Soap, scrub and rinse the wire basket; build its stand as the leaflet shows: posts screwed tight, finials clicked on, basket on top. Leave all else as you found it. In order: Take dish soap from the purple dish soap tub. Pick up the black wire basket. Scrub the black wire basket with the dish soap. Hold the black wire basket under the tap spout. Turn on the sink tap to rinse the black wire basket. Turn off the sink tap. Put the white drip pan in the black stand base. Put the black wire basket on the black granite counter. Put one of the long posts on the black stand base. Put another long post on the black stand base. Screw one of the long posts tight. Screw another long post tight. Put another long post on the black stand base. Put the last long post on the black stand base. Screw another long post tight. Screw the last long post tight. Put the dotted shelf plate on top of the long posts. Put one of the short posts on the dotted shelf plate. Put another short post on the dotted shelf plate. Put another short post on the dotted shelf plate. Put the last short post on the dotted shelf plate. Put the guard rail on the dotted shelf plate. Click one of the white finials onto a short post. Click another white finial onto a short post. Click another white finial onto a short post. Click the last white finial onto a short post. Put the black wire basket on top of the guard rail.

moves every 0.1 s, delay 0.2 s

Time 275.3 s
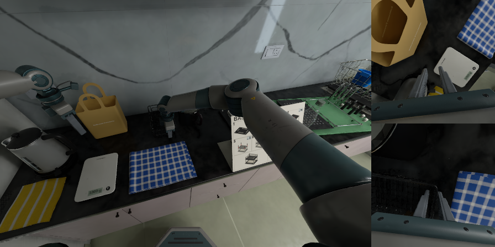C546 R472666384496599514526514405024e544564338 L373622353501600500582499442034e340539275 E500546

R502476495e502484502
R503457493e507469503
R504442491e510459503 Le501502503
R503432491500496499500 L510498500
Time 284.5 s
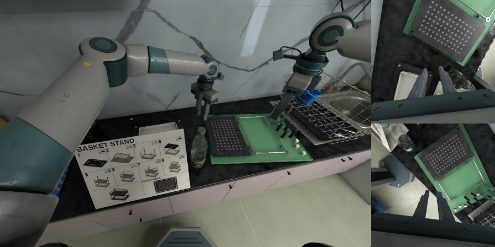C546 R582587343500600500565500576024e646529286 L518622378500600500564500423034e444536338 E500546

B512447502
B512442503
B513438503
B514436503
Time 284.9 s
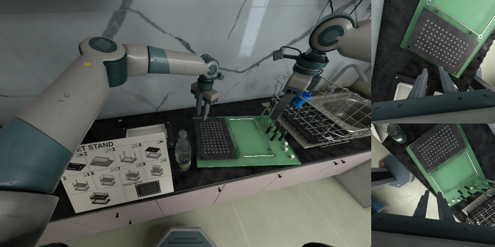C546 R582587343500600500565500576024e646529286 L518622378500600500564500423034e445536338 E500546

B514434502
B515432503
B515431503
L499499499 B515431503
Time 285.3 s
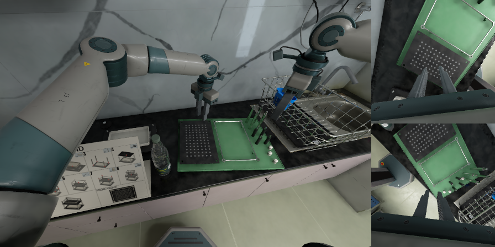C546 R582587343500600500565500576024e646529286 L517622378500600500564500423034e444536338 E500546

B515431503
B515432503
B514434503
B514436503
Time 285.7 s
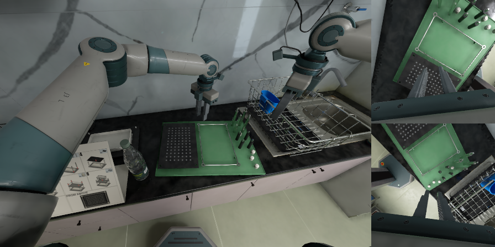C546 R582587343500600500565500576024e645529286 L517622378500600500564500423034e444536338 E500546

B513439503
B513442503
B512446502
B511450502
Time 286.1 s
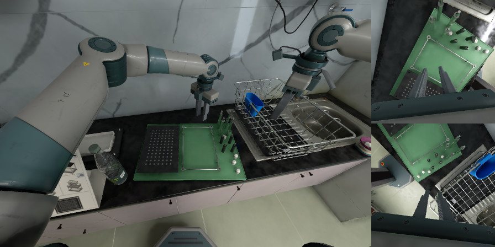C546 R582587342500600500565500576024e645529286 L517622378500600500564500423034e443536338 E500546

B509455502
B508461502
B507466501
B506472501
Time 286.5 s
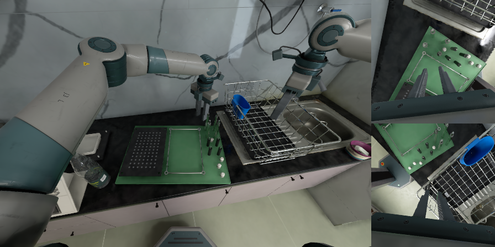C546 R582588342500600500565500576024e644529286 L517622378500600500564500423034e443536338 E500546

B505478501
B504485501
B502491501
hold
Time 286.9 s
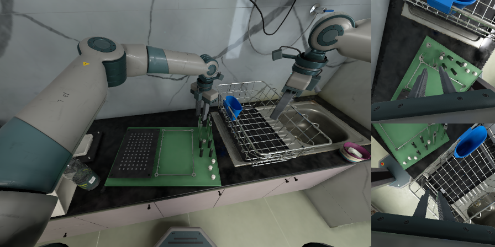C546 R581588342500600500564500576024e644529286 L517622378500600500564500423034e443536338 E500546

hold
hold
hold
hold
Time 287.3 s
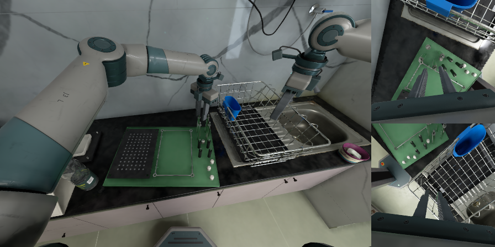C546 R582587342500600500564500576024e646529287 L517622378500600500564500423034e444536338 E500546

L500510496
L498520493
L497530492
L497534494
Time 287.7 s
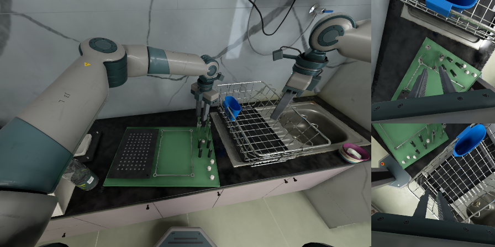C546 R582588343500600500565500576024e645529286 L517625377500600500564500423034e443537338 E500546

L498536496
L499535498e507524502
L500532499e508521501
L500526499e506516500
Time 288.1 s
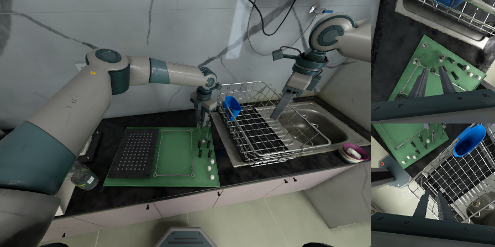C546 R582587343500600500564500576024e646529286 L517637376500600500564500423034e444544339 E500546

L499517499
L498508499
hold
hold
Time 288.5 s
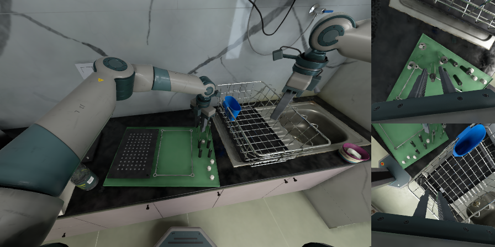C546 R582587343500600500565500576024e645529286 L517644376500600500564500423034e445548339 E500546

hold
R499499499500500500510 L499499499500500500466
hold
hold
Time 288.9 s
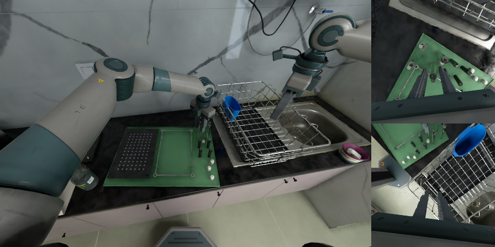C546 R582588343500600500565500576035e645529286 L517644376500600500564500423017e445548339 E500546

hold
hold
hold
R497499500 L499496498
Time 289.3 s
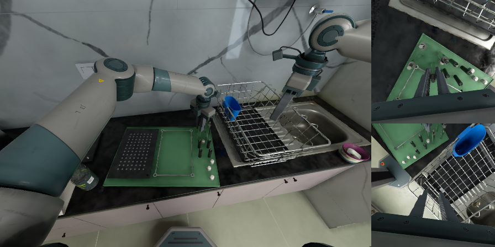C546 R582588343500600500565500576034e645529286 L517644376500600500564500423016e445548339 E500546

R487505507 L499484498500499499500
R474512517 L497469499500498499500
R460520527 L484460502500495500500
R450525534 L469461506500491500500e476475499
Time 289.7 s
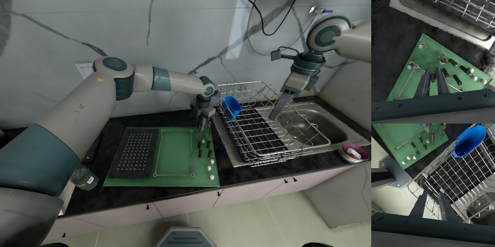C546 R579589345500600500565500576034e643529290 L517640376500600500565500424016e444546340 E500546

R445527537 L451472510500488500500e461480498
R443528539 L439483512500487500500e453486497
R444528539 L432491513499487500500e450492496
R444529539 L430494514499488500500
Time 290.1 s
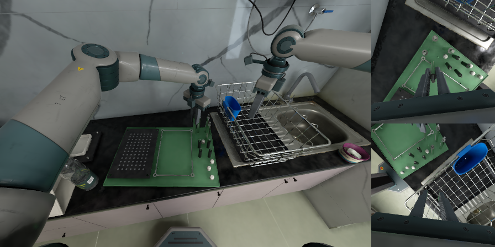C546 R563598357500600500565500576034e630530306 L504630379500600501573500431016e432538339 E500546

R445529539e446511544 L429495514500488500500
R445530539501501500500e443514542 L430495514500488500500
R444529539e442515538 L429495514500487501500
R444529539e439519536 L429496514500487501500
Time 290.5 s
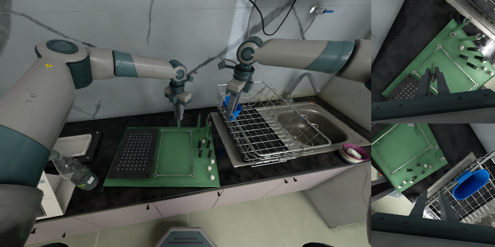C546 R545608370500600499565500576034e614533320 L482629384501600500582500442016e415536336 E500546

R444528539e436520533 L429496514500487501500
R446527538e436522529 L429496514500488500500
R453524533e442520523 L430495514500488500500
R463519526 L430495514500488500500
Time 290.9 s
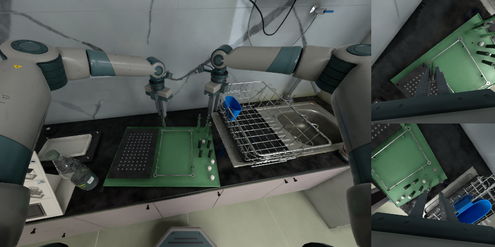C546 R527617383501600499565500576034e594538331 L459628389500600500589500455016e400536332 E500546

R478511516 L430495514500487500500
L431495513500487501500e473504487
L431495513500487501500e476505488
L434495513500488501500e481505490
